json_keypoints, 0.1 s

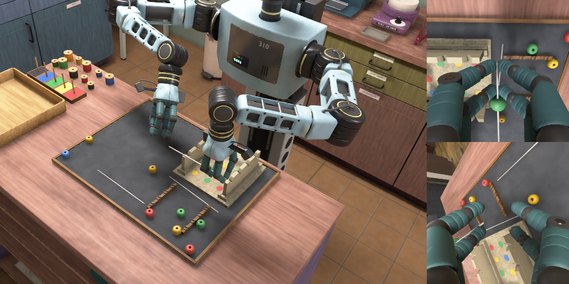R 505 -41 156, 60 34 -73, -40 -66 -64, 32, tips 19 -24 131, 19 24 131, -19 24 131, -19 -24 131. L 515 172 143, 0 6 -100, 100 1 0, 0, tips 19 7 131, 19 -9 131, -19 -8 131, -19 7 131. Base. Camera 1174 576 949, -62 -41 -67, -61 79 8
{"right": {"points": [433.4, -82.1, 243.5, 515.5, -24.3, 172.8, 494.7, -58.5, 139.8], "thumb": [18.6, -24.0, 130.9], "index": [18.6, 24.1, 131.1], "middle": [-18.6, 24.2, 131.0], "ring": [-18.6, -24.1, 131.1]}, "left": {"points": [515.3, 165.0, 262.6, 525.0, 171.7, 142.8, 505.0, 171.5, 142.9], "thumb": [18.5, 6.7, 131.0], "index": [18.6, -8.7, 130.7], "middle": [-18.6, -7.6, 130.7], "ring": [-18.6, 7.5, 130.8]}, "base": [0.0, 0.0, 0.000]}

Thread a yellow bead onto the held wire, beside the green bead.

{"right": {"points": [441.1, -71.9, 219.2, 525.9, -25.4, 143.6, 513.0, -69.6, 119.7], "thumb": [18.6, -24.1, 130.9], "index": [18.6, 23.9, 131.0], "middle": [-18.6, 23.7, 131.1], "ring": [-18.6, -24.3, 131.2]}, "left": {"points": [515.4, 165.3, 262.6, 525.1, 171.9, 142.8, 505.1, 171.8, 142.8], "thumb": [18.5, 2.8, 129.4], "index": [18.6, -2.6, 128.0], "middle": [-18.6, -2.5, 128.7], "ring": [-18.6, 1.8, 128.0]}}
